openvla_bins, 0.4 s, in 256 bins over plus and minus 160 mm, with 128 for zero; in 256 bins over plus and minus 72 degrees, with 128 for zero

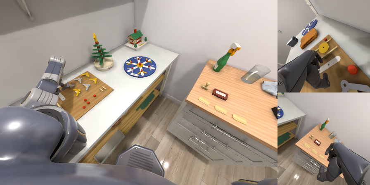R 392 37 261, 0 60 80, 59 -65 48, 26, tips 17 19 107, 16 75 107, 6 44 74, -10 40 66, -21 39 60. L -580 1 687, 0 60 80, 62 -62 47, 22, tips 16 -21 106, 17 -72 107, 6 -43 73, -10 -40 65, -21 -39 59. Base. Head 16 53. Camera 584, 0 -60 -80

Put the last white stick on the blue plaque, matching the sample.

128 128 128 128 128 128 68 128 128 128 128 128 128 128 128 128 128 128 128 128 128 128 128 141 144 128 128 128 56 128 128 128 128 126 129 128 128 129 128 128 129 127 128 129 128 128 128 128 128
